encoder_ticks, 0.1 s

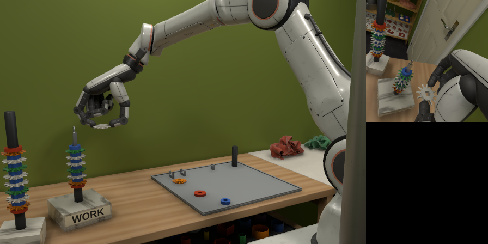R joints -20 27 77 19 67 -75, 638 356 238, -12 9 -99, 44 90 3, 22, tips 24 37 154, 24 97 156, 9 63 95, -14 59 85, -31 57 77. Torso joints 460. Base. Camera -384 588 448, 89 -42 -19, -43 -90 -1
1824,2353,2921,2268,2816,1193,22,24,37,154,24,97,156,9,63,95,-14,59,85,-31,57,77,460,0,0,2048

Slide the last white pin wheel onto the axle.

1795,2402,2820,2243,2874,1191,7,24,40,154,24,94,155,9,63,95,-14,59,85,-30,57,76,460,0,0,2048
